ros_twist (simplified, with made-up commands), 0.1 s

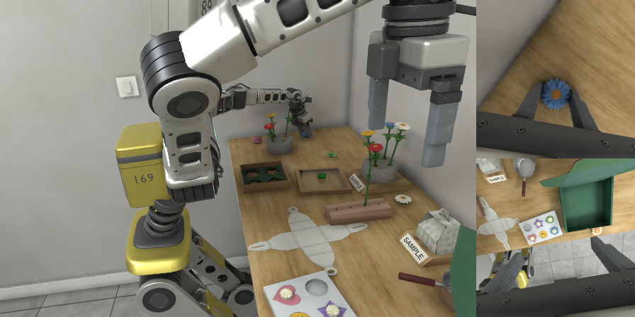R 323 -461 1243, 0 0 -100, 0 -100 0, 110. L 552 598 815, 31 12 -94, 36 -93 0, 44. Base. Camera 80 -827 1418, 9 90 -43, 99 -14 -9

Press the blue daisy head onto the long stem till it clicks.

right_twist: {linear: {x: 0.000, y: 0.000, z: 0.000}, angular: {x: 0.00, y: 0.00, z: 0.00}}
right_gripper: {position: 0.110}
left_twist: {linear: {x: 0.000, y: 0.000, z: 0.005}, angular: {x: 0.00, y: 0.00, z: 0.00}}
left_gripper: {position: 0.042}
cmd_vel: {linear: {x: 0.000, y: 0.000}, angular: {z: 0.00}}
